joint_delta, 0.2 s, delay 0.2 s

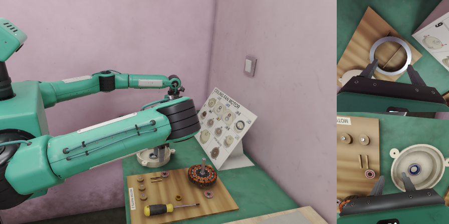R joints 105 14 -117 95 -76 66 -105, 565 0 63, 0 1 -100, 0 100 1, 50. L joints 89 26 -91 47 -89 88 -144, 796 290 97, 0 -1 -100, 25 -97 0, 85. Torso joints 624. Base. Camera 207 -744 651, 43 80 -41, 88 -47 2

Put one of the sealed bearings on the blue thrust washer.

R519592474571481491476500 L500500500500500500499500 B500500500
